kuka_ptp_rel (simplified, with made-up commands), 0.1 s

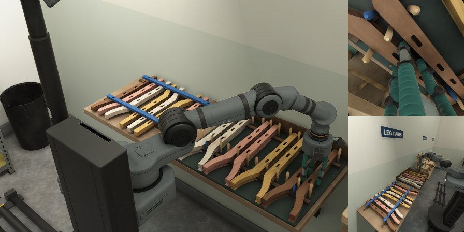R joints 12 23 73 49 -19 68 127, 627 -318 40, 0 0 -100, 0 100 0, 44. Torso joints 784. Base. Camera -539 -757 1159, 59 57 -57, 67 -74 -5

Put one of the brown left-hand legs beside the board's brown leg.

PTP_REL {A1 -0.01, A2 -0.01, A3 0.08, A4 -0.03, A5 0.01, A6 -0.06, A7 0.03}
GRIP(53.9)
